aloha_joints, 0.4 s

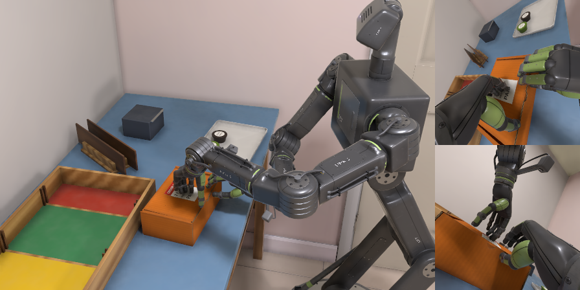R joints 37 -1 -83 84 -62 -104 88, 500 26 98, 81 -33 -48, 44 -18 88, 20, tips 15 29 125, 21 64 125, 5 64 125, -13 65 121, -28 67 109. L joints 79 28 -81 77 92 -62 -26, 557 68 108, -2 10 -100, -34 93 10, 76, tips 15 -4 125, 21 -90 125, 3 -99 125, -13 -91 122, -28 -93 108. Torso joints 476. Base. Camera 580 1249 996, -7 -85 -52, -100 8 -1
[1.376, 0.497, -1.417, 1.337, 1.604, -1.080, -0.450, 0.79, 0.015, -0.004, 0.125, 0.021, -0.090, 0.125, 0.003, -0.099, 0.125, -0.013, -0.091, 0.122, -0.028, -0.093, 0.108, 0.650, -0.019, -1.452, 1.470, -1.085, -1.810, 1.531, 0.21, 0.015, 0.029, 0.125, 0.021, 0.064, 0.125, 0.005, 0.064, 0.125, -0.013, 0.065, 0.121, -0.028, 0.067, 0.109, 0.476, 0.000, 0.000, 0.000]

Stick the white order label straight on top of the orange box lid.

[1.362, 0.588, -1.428, 1.492, 1.577, -1.086, -0.379, 0.73, 0.015, -0.003, 0.125, 0.021, -0.091, 0.125, 0.005, -0.087, 0.126, -0.013, -0.091, 0.122, -0.028, -0.093, 0.108, 0.620, -0.031, -1.445, 1.485, -1.123, -1.818, 1.507, 0.21, 0.015, 0.030, 0.125, 0.021, 0.064, 0.125, 0.005, 0.063, 0.124, -0.013, 0.065, 0.121, -0.028, 0.066, 0.109, 0.476, 0.000, 0.000, 0.000]
